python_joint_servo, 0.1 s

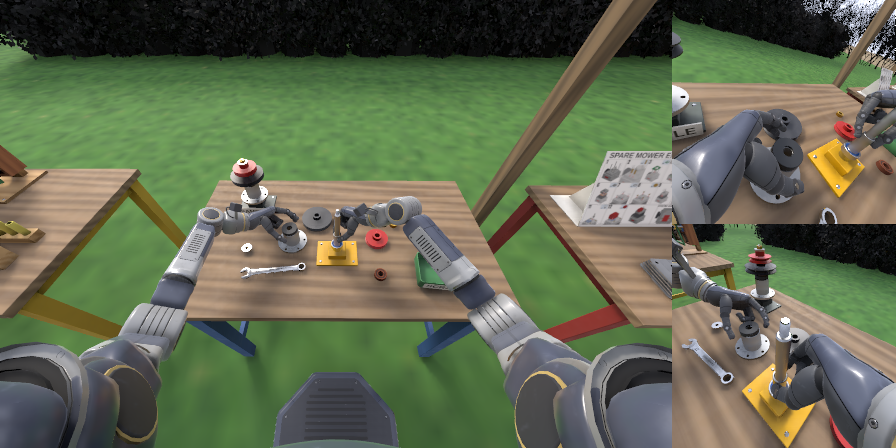R joints 31 42 -62 80 62 -59 12, 538 -5 908, -22 48 -85, 91 42 0, 10, tips 16 28 124, 15 61 125, 6 45 63, -10 43 56, -22 41 51. L joints 40 44 -50 48 97 -66 -21, 589 161 874, -21 -79 -57, -96 26 0, 81, tips 15 1 124, 24 -94 125, 6 -95 125, -10 -41 66, -22 -39 59. Torso joints 616. Base. Head 0 50. Camera 111 1 1473, 64 0 -77, 0 -100 0
right.servo_j([0.540, 0.741, -1.087, 1.388, 1.077, -1.022, 0.215])
right.gripper.move(0.010)
right.move_thumb(0.016, 0.028, 0.124)
right.move_index(0.015, 0.061, 0.125)
right.move_middle(0.006, 0.045, 0.063)
right.move_ring(-0.010, 0.043, 0.056)
right.move_little(-0.022, 0.041, 0.051)
left.servo_j([0.692, 0.769, -0.873, 0.833, 1.688, -1.147, -0.363])
left.gripper.move(0.081)
left.move_thumb(0.015, 0.001, 0.124)
left.move_index(0.024, -0.094, 0.125)
left.move_middle(0.006, -0.095, 0.125)
left.move_ring(-0.010, -0.041, 0.066)
left.move_little(-0.022, -0.039, 0.059)
torso.move(0.616)
base.move(0.000, 0.000, 0.000)
head.move(0.002, 0.874)

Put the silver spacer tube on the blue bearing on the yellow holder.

right.servo_j([0.540, 0.742, -1.087, 1.389, 1.077, -1.023, 0.218])
right.gripper.move(0.000)
right.move_thumb(0.018, 0.042, 0.120)
right.move_index(0.018, 0.047, 0.120)
right.move_middle(0.006, 0.045, 0.062)
right.move_ring(-0.011, 0.042, 0.056)
right.move_little(-0.021, 0.041, 0.051)
left.servo_j([0.696, 0.761, -0.876, 0.847, 1.683, -1.145, -0.356])
left.move_thumb(0.015, 0.002, 0.124)
left.move_middle(0.007, -0.095, 0.126)
left.move_ring(-0.010, -0.040, 0.065)
left.move_little(-0.021, -0.040, 0.060)
